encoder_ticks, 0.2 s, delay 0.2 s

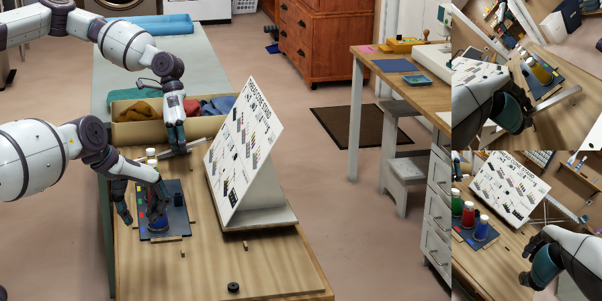R joints 139 85 -119 134 61 -55 46, 567 -329 181, 0 0 -100, 98 22 0, 33, tips 21 31 153, 33 84 154, 9 85 154. L joints 119 59 -107 100 118 -47 -66, 705 231 96, 15 0 -99, -1 100 0, 8, tips 22 -44 152, 34 -72 154, 10 -72 154. Torso joints 439. Base. Camera 563 -1747 971, 13 90 -41, 99 -15 -2
3629,3014,699,3578,2744,1417,2570,33,21,31,153,33,84,154,9,85,154,3399,2715,830,3189,3388,1518,1295,8,22,-44,152,34,-72,154,10,-72,154,439,0,0,2048

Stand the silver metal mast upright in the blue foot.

3631,3015,700,3579,2745,1414,2570,33,21,31,153,33,84,154,9,85,154,3440,2785,819,3327,3203,1660,1367,0,26,-73,140,31,-58,148,8,-58,147,438,0,0,2048
